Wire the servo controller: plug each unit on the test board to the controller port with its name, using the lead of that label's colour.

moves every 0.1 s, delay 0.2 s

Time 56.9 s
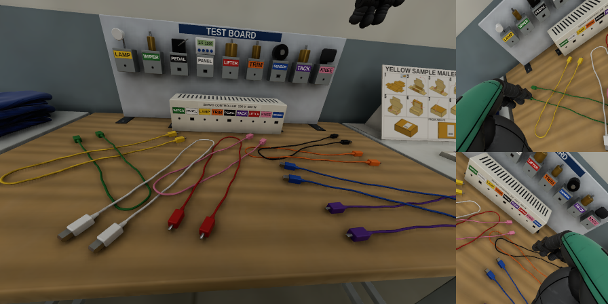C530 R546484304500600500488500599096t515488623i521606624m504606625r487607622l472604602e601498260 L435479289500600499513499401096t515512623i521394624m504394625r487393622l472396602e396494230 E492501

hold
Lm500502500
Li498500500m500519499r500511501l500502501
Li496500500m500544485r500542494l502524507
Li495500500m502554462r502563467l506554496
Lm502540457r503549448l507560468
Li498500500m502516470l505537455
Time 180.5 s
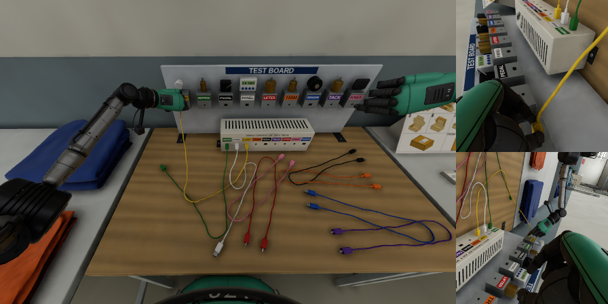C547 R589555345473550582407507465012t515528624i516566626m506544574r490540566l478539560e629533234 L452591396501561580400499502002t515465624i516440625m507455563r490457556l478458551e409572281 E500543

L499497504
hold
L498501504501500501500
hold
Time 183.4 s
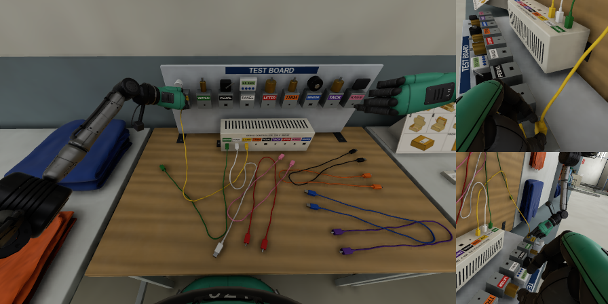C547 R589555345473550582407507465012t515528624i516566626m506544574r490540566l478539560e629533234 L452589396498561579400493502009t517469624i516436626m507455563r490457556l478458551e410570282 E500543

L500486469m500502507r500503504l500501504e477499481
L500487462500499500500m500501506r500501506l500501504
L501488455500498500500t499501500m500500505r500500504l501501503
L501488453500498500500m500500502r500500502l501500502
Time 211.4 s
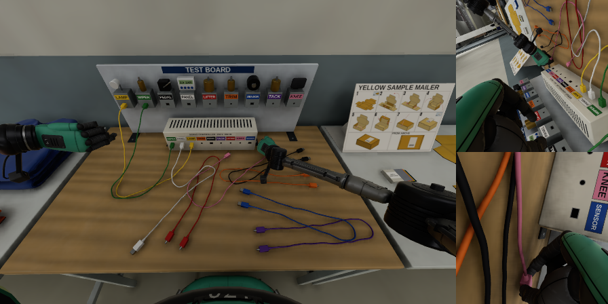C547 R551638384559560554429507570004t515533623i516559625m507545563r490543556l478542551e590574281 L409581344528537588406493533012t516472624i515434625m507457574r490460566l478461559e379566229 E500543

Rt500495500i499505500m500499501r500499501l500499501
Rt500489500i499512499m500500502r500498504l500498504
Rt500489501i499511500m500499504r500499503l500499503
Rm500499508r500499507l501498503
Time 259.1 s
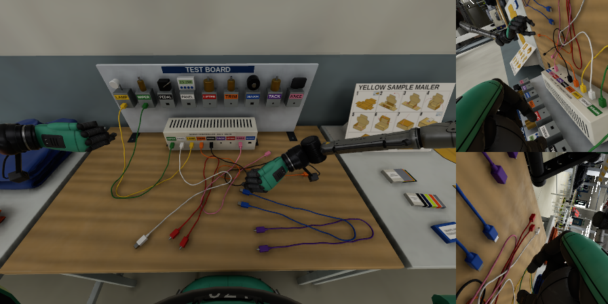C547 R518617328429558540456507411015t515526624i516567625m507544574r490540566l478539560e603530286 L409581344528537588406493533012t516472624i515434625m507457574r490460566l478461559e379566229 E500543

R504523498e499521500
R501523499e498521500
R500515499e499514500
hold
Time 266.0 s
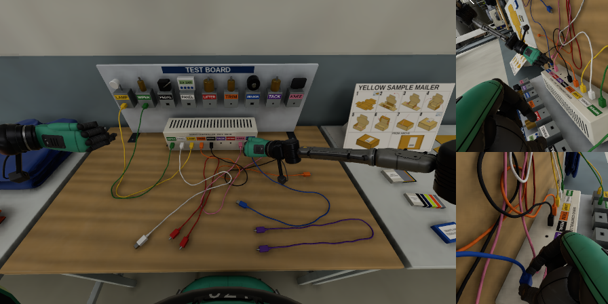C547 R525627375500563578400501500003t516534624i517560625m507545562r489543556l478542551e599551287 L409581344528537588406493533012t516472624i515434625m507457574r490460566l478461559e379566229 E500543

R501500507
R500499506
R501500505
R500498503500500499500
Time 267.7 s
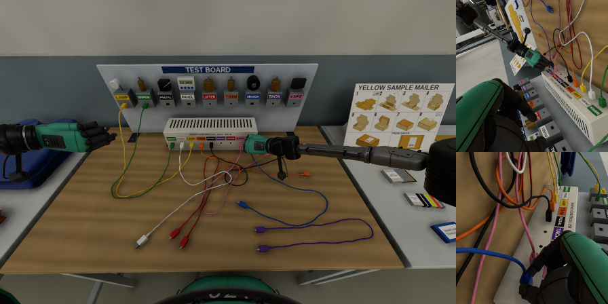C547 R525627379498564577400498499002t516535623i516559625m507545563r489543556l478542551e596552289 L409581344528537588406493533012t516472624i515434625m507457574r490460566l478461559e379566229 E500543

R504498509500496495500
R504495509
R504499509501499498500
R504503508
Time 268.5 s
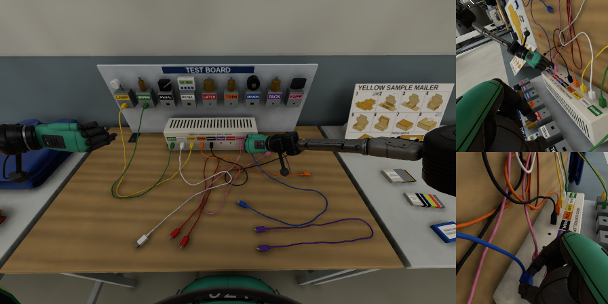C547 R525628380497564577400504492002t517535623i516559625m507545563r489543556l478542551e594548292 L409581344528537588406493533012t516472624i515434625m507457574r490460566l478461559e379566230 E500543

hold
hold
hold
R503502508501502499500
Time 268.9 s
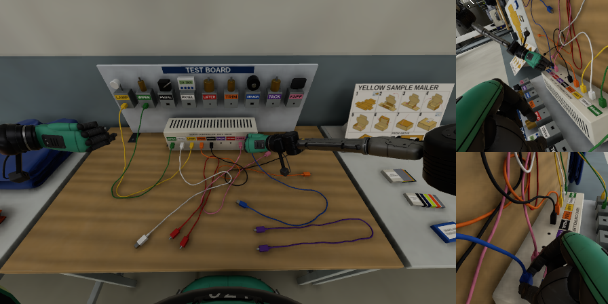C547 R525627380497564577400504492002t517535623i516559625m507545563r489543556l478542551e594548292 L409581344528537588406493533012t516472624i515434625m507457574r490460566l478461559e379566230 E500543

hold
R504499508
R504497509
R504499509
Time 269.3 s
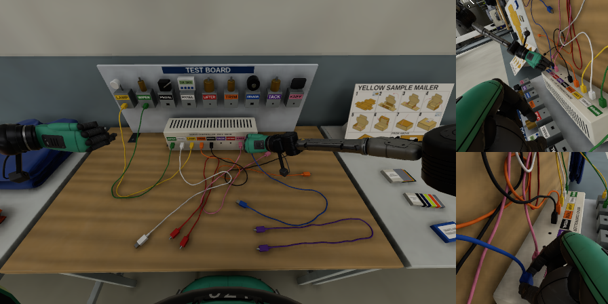C547 R525628381498564577400505493002t517535623i516559625m507545563r489543556l478542551e593548292 L409581344528537588406493533012t516472624i515434625m507457574r490460566l478461559e379566230 E500543

R504502509t501532484i507467482
R504501508
R504496507
R504498507
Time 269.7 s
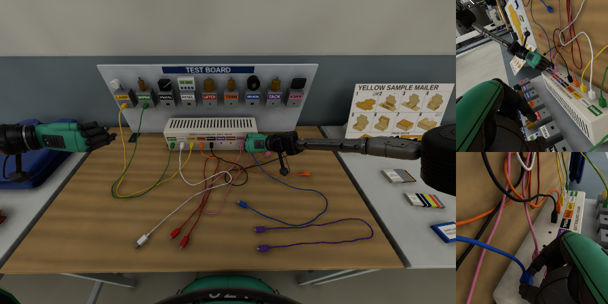C547 R525628381497564577400505493002t516535623i516559625m507545563r489543556l478542551e593548292 L409581344528537588406493533012t516472624i515434625m507457574r490460566l478461559e379566230 E500543

R503501507
hold
R504500506
hold
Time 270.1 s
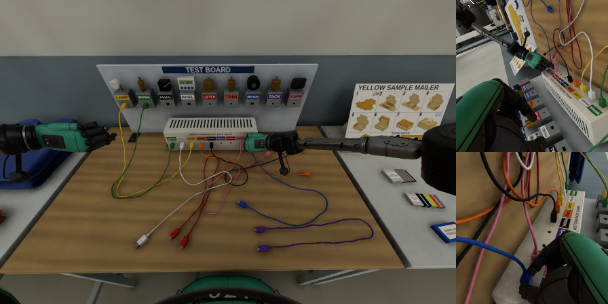C547 R525628381497564577400505493002t516535623i516559625m507545563r489543556l478542551e593548292 L409581344528537588406493533012t516472624i515434625m507457574r490460566l478461559e379566230 E500543

hold
R502499503t500517494i503482493
R500499501500500500500t500501500i500499500
Rt500499500i500501500
Rt500499500i500501500
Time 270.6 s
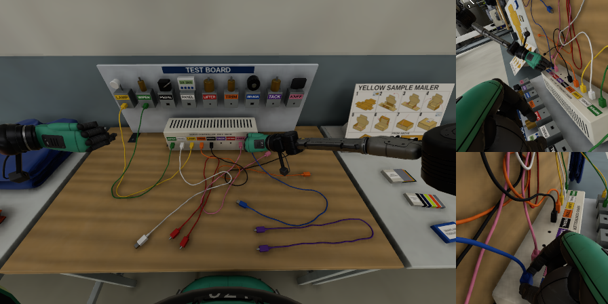C547 R525627381498564577400505493002t516535623i516560625m507545563r489543556l478542551e593548292 L409581344528537588406493533012t516472624i515434625m507457574r490460566l478461559e379566230 E500543

Rt500499499i500501499
R500498499t500498500i500502500
R500492492t500496500i500503500
R500486485t500497500
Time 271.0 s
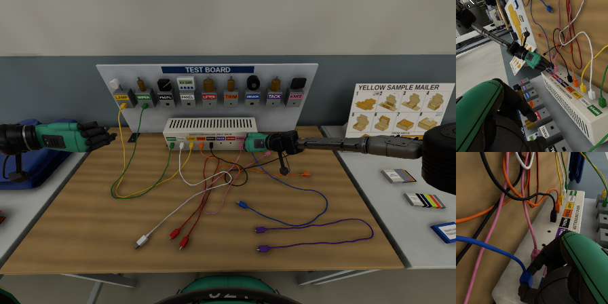C547 R525627381497564577400505493006t516533624i516562625m507545563r489543556l478542551e593548292 L409581344528537588406493533012t516472624i515434625m507457574r490460566l478461559e379566229 E500543

R500483479501501500500t500497500m500499504r500498504l500499503
R500483474t499498500m500499506r500499503
R499486464502502499500t499499501m499500506r501498507l501498506
R498487456503503499500t499499501m500498504r500500504l501500503
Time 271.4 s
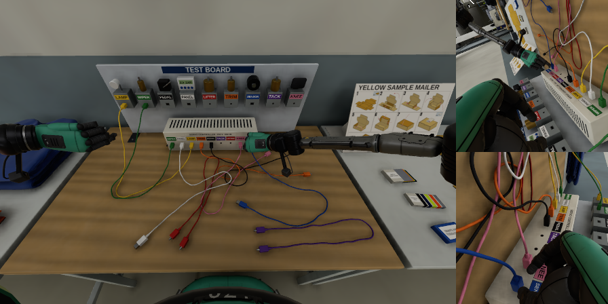C547 R525623377498564577400505493010t516530624i516565625m507545563r489543556l478542551e598543290 L409581344528538588406493533012t516472624i515434625m507457574r490460566l478461559e379566229 E500543

R498488456503504499500m500499504r500500504l500501503
R499489463502503499500m500499504r500500502l500500502
R499494479m500500502r500500502
Rm500501502
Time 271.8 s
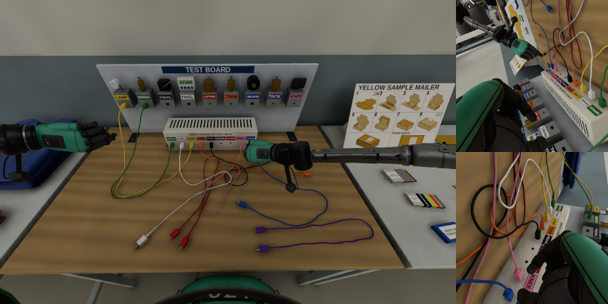C547 R525617360501561579400506497012t515528624i516566625m507543570r490541563l478540556e608541282 L409581344529537588406493533012t516472624i515434625m507457574r490460566l478461559e379566229 E500543

R500500500r500499501l501500501
Rr500499501
R501500499t500498500i499502500l501499501
R501500494500495500500r500500501
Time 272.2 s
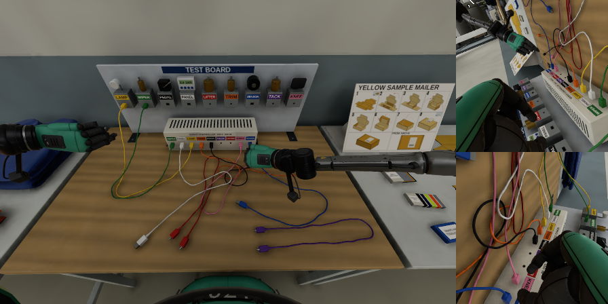C547 R525615353503560580400507499012t515528625i516566625m507543574r490541565l478540558e610540279 L409581344528537588406493533012t516472624i515434625m507457574r490460566l478461559e379566229 E500543

R502501487500490500500
R504501482500486501500
R504501479500483501500
R504500478500481500500
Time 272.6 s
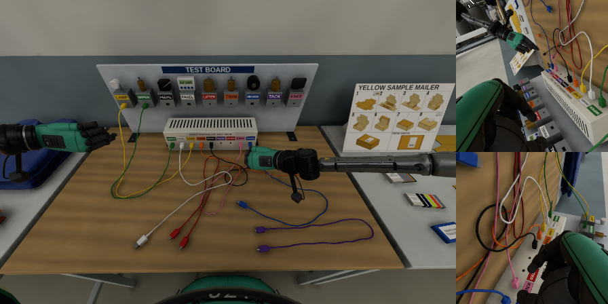C547 R525615350497560580401507492015t515526625i515567625m507544574r490540566l479539559e612540277 L409581344528537588406493533012t516472624i515434625m507457574r490460566l478461559e379566229 E500543

R504500478500481500500
R504501478500482500500
R504501478499482500500
R504501478499481500500
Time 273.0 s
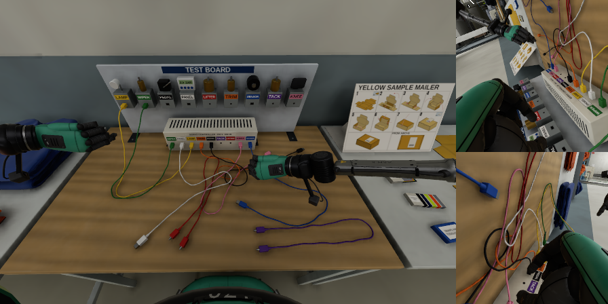C547 R526615340476559577406506466015t515526625i515567625m507544574r490540566l479539559e616537272 L409581344528537588406493533012t516472624i515434625m507457574r490460566l478461559e379566229 E500543

R504501479500481500500
R504500479500482500500e504503493
R503500479500482500500e504506493
R504501478500481500500e502505496
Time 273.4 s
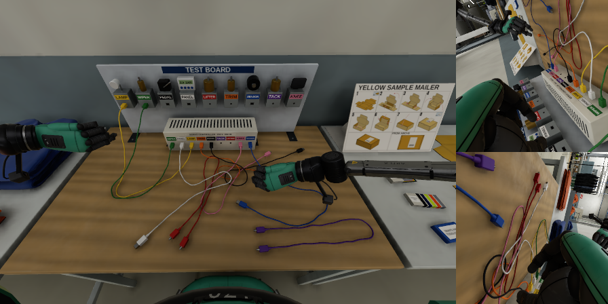C547 R527616330456559567419507441015t515526625i515567625m507544574r490540566l479539559e618535269 L409581344528537588406493533012t516472624i515434625m507457574r490460566l478461559e379566229 E500543

R503501479499481500500e501505498
R503500480500482500500e500505499
R503502479500482500500e500504500
R503501479500481500500e498501504
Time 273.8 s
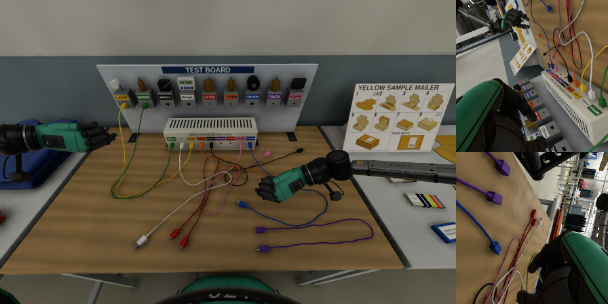C547 R528616321441559554436507423015t515526625i515567625m507544574r490540566l479539559e619538267 L409581344528537588406493533012t516472624i515434625m507457574r490460566l478461559e379566229 E500543

R502500479500481500500
R502500480500482500500
R502501479499482500500
R502501479499481500500
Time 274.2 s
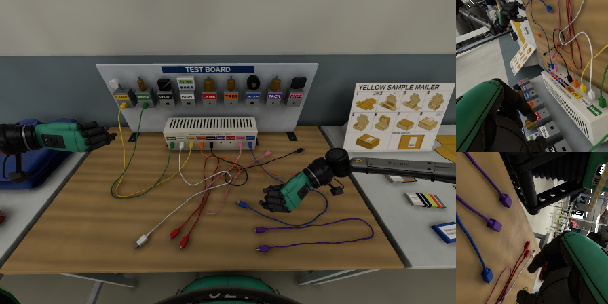C547 R529616312428559536460507409015t515526625i515567625m507544574r490540566l479539559e619538267 L409581344528538588406493533012t516472624i515434625m507457574r490460566l478461559e379566229 E500543

R502501479500481500500
R501502481500482500500
R501505484500484500500
R501512487500488500500
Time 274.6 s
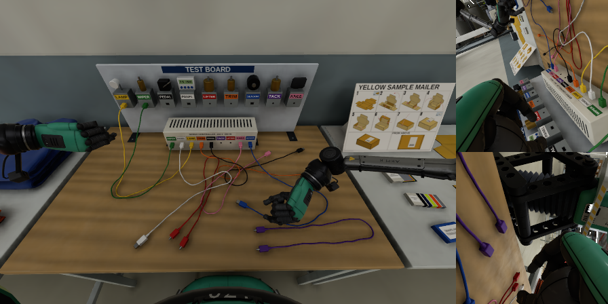C547 R530617300420559512490507401015t515526625i515567625m507544574r490540566l479539559e617538271 L409581344528538588406493533012t516472624i515434625m507457574r490460566l478461559e379566229 E500543

R501518490500493500500
R500523494500497500500e492508509
R500524498e491508510
R500515500
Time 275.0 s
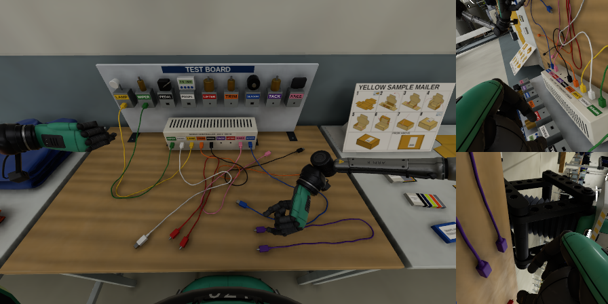C547 R531621294419559498508507401015t515526625i515567625m507544574r490540566l479539559e614540274 L409581344528538588406493533012t516472624i515434625m507457574r490460566l478461559e379566229 E500543

hold
hold
hold
hold
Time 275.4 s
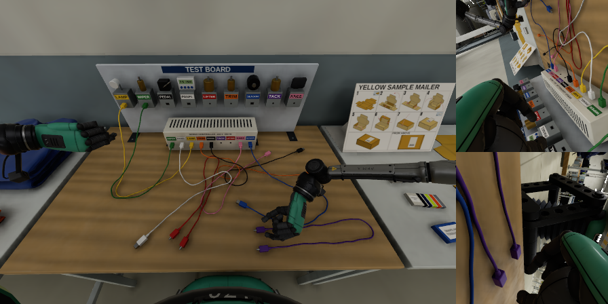C547 R530628293419559497509507401015t515526625i515567625m507544574r490540566l479539559e612543277 L409581344528538588406493533012t516472624i515434625m507457574r490460566l478461559e379566229 E500543

R502506504500499499500
R503512507500499498500
R501515506500499498500
R499516504
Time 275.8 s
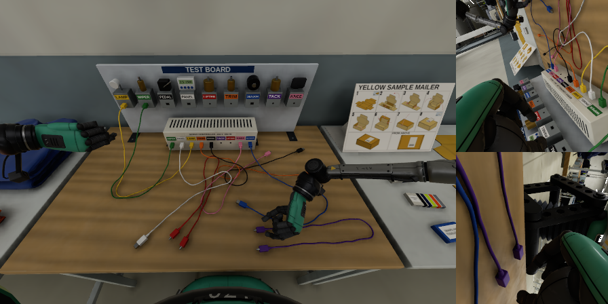C547 R531629294420559497509507401015t515526625i515567625m507544574r490540566l479539559e611543278 L409581344528537588406493533012t516472624i515434625m507457574r490460566l478461559e379566229 E500543

R497516502
R496515500501500500500
R497509499
hold
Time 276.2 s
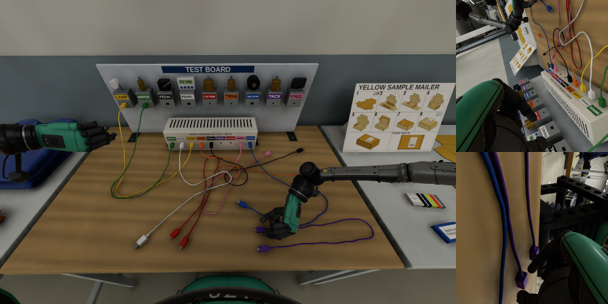C547 R530637296421561496510506401015t515526625i515567625m507544574r490540566l479539559e608547281 L409581344528538588406493533012t516472624i515434625m507457574r490460566l478461559e379566229 E500543

hold
Rt500504500i500497500
R500499500t500506500i500495500
R500499500500501499500t500506500
Rt500502500i500497500
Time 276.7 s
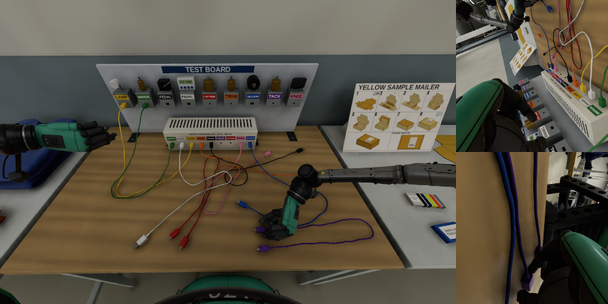C547 R530638296421561496510507401012t515528625i515566625m507544574r490540566l479539559e607548281 L409581344528537588406493533012t516472624i515434625m507457574r490460566l478461559e379566229 E500543

R501500500500500500500t501509497i502491497m500500499r500500499l500500499
Rt500502500i500498500m499500500r500500499l500500501
Rt500508498i501492498l500500499
Rt502519493i503481493m500500497r500500497l500501498
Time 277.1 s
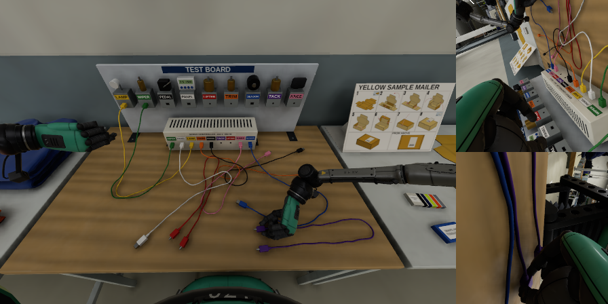C547 R530638296421561497510507401004t515533624i516561625m507544574r490540566l479539559e607548281 L409581344528537588406493533012t516472624i515434625m507457574r490460566l478461559e379566229 E500543

Rt503529487i505472487l501500497
R500499500t503524490i505476489m500500497r500500497l501501497
R500494500t502520492i503479491m500500497r500500497
R500488500t502517494i503481493m500500497l500500498
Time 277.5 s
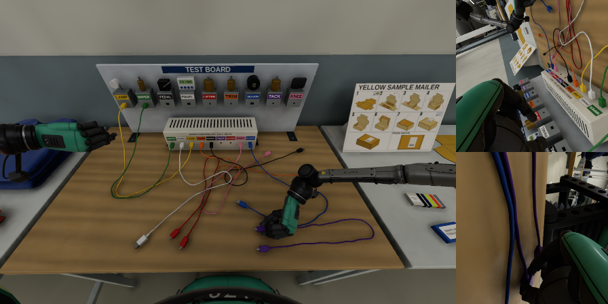C547 R530638296421561497510507401002t515535623i516560625m506544571r490540563l479539557e607548281 L409581344528537588406493533012t516472624i515434625m507457574r490460566l478461559e379566229 E500543

R500483500t502515495i503484494m500500497r500500497l500500498
R500480500t502513496i503486495m500500497l500500498
R500480500t502510497i502488496m500500497r500501497l500501498
R500483500t501509497i501490497m500500497l500501498
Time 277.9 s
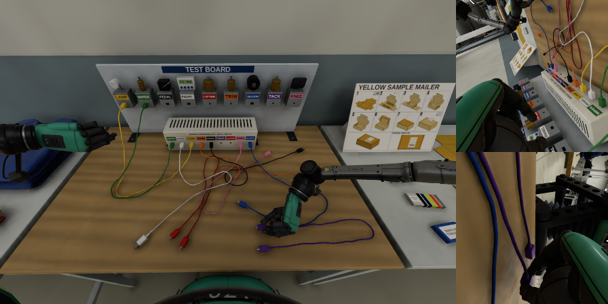C547 R530633296421561497510507401002t515535624i516560625m506544567r490540560l479540554e609545280 L409581344528537588406493533012t516472624i515434625m507457574r490460566l478461559e379566229 E500543

R499490500t501509497i501491497m500500497l500501498
Rm500501498r500501499
R500499500l500501499
Rt502511497i502488496r499501499
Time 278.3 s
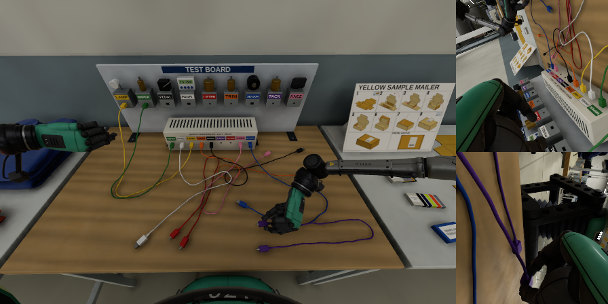C547 R530627296421561497510507401003t515534624i516560625m507544564r490541557l478541552e611542278 L409581344528537588406493533012t516472624i515434625m507457574r490460566l478461559e379566229 E500543

Rt502513496i502487495r499501499
Rr500501499
R498498502500503500500t502522491i503479491r500501500
R495493507500508500500t504532485i506469484
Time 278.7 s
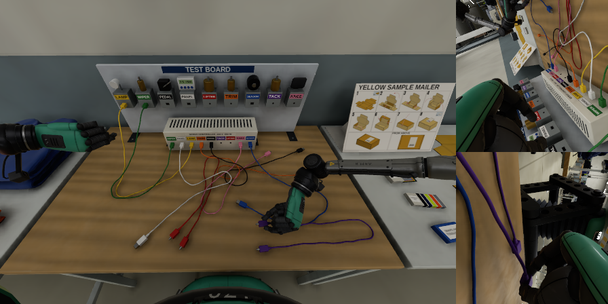C547 R530627296421561497510507401003t516534624i516560625m507545563r490542556l478542551e611542278 L409581344528537588406493533012t516472624i515434625m507457574r490460566l478461559e379566229 E500543

R491488512500513501500t504532484e505493495
R489485515500517501500t504532484i506468483e507494492
R487485517500519501500e508497490
R486486518500519501500i506468483e506498492
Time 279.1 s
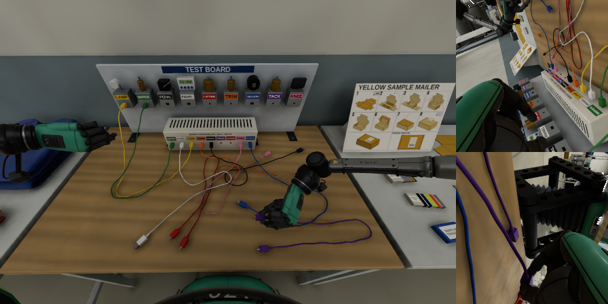C547 R527623300421561508496507400002t516536623i516560625m507545563r490543556l478542551e612541277 L409581344528537588406493533012t516472624i515434625m507457574r490460566l478461559e379566229 E500543

R486489519500519501500e505497494
R485492520500519501500
R485495520500520501500
R484496521500520501500
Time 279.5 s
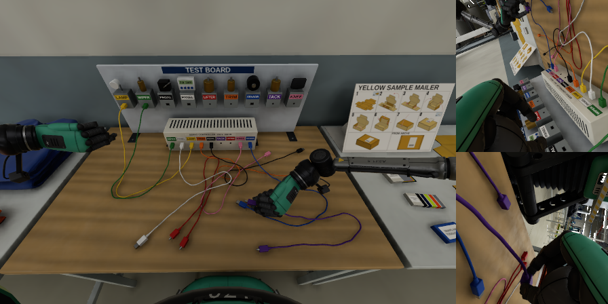C547 R521618309426560530467507406002t515536623i516560625m507545563r490543556l478542551e615539274 L409581344528537588406493533012t516472624i515434625m507457574r490460566l478461559e379566229 E500543

R484498521500520501500
R483498521500519501500
R483498522500519501500
R483499522500519501500
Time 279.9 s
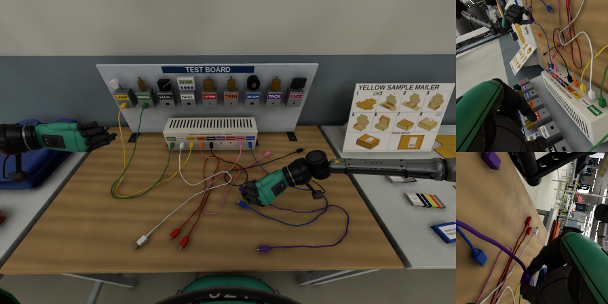C547 R514617319437559550441506419002t515536623i516560625m507545563r490543556l478542551e614540274 L409581344528537588406493533012t516472624i515434625m507457574r490460566l478461559e379566229 E500543

R483499521500519501500
R482499521500519501500
R482499522500520501500
R482499523500520501500
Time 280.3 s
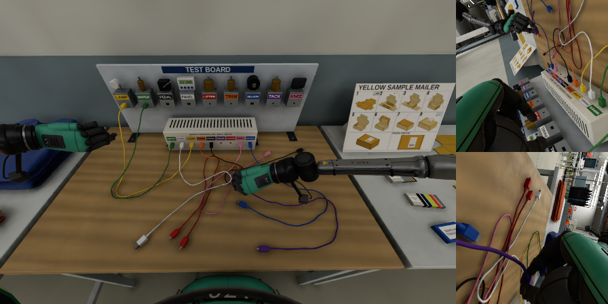C547 R507616329453559566421504439002t515536623i516560625m507545563r490543556l478542551e611541278 L409581344528538588406493533012t516472624i515434625m507457574r490460566l478461559e379566229 E500543

R482499522500519501500
R482499522499519501500t505531485
R482499523499519501500
R482499523500519501500
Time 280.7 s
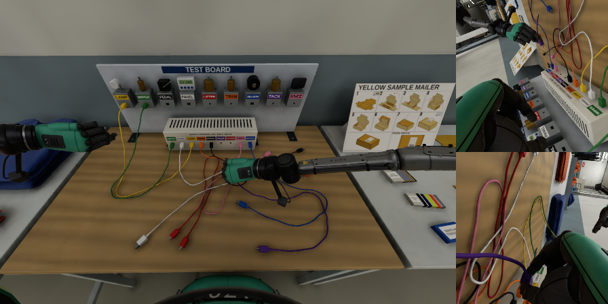C547 R501616339470559575408503461002t515536623i516560625m507545563r490543556l478542551e603541286 L409581344528538588406493533012t516472624i515434625m507457574r490460566l478461559e379566229 E500543

R484501524500518501500
R486503526500516500500
R490507531500512500500
R494513536
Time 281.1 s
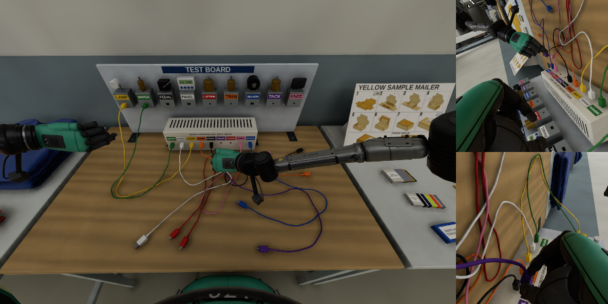C547 R494616351493560580400500492002t515536623i516560625m507545563r490543556l478542551e592543293 L409581344528538588406493533012t516472624i515434625m507457574r490460566l478461559e379566229 E500543

R497516538
R500517536
R501516530
R500516523
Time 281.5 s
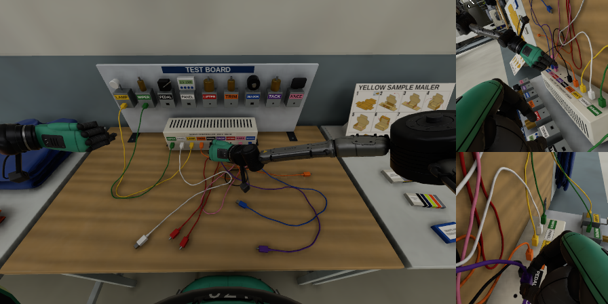C547 R492622366500560580400501500002t515536623i516560625m507545563r490543556l478542551e582547297 L409581344528538588406493533012t516472624i515434625m507457574r490460566l478461559e379566229 E500543

R500511514
R500505506
hold
hold
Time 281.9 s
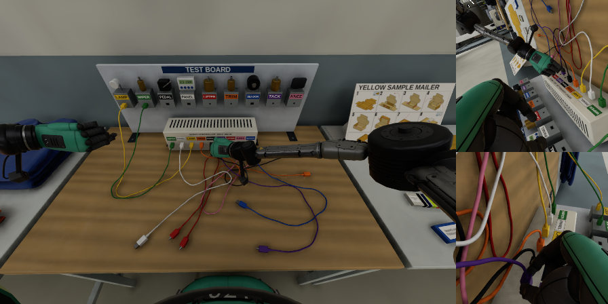C547 R492627375500560580400501499002t515536623i516560625m507545563r490543556l478542551e577553298 L409581344528538588406493533012t516472624i515434625m507457574r490460566l478461559e379566229 E500543

hold
R500499502499499502500
R501499505499498504500t506531485r500500499
R501499507
R501500507
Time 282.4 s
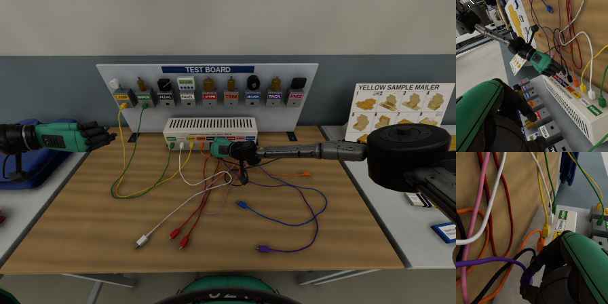C547 R492627375499560580400500499002t515536623i516560625m507545563r490543556l478542551e577554298 L409581344528537588406493533012t516472624i515434625m507457574r490460566l478461559e379566229 E500543

R500500506500499499500
R501500505
R501498504501499499500
R501497504501500498500
